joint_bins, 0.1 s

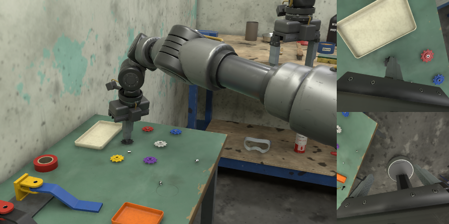R joints 137 -8 -110 87 -64 48 -172, 455 47 266, 0 0 -100, 0 -100 0, 110. L joints 98 22 -129 39 -60 26 124, 731 401 23, 21 3 -98, 14 -99 0, 0. Torso joints 623. Camera -227 740 523, 82 -41 -39, -44 -90 1

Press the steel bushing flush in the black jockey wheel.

128 128 128 128 128 128 128 255 128 128 128 129 128 127 128 0 128
